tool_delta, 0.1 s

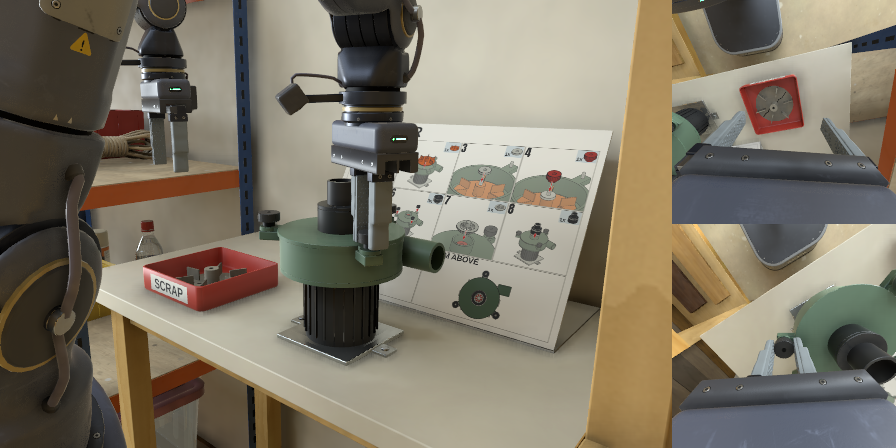R 38 143 569, 0 100 0, -40 0 92, 27. L -259 94 840, 1 100 0, -53 0 85, 110. Base. Camera 304, 0 23 97, 100 0 0

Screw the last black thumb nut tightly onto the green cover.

R500500500500500556473 L500500500 B500500500
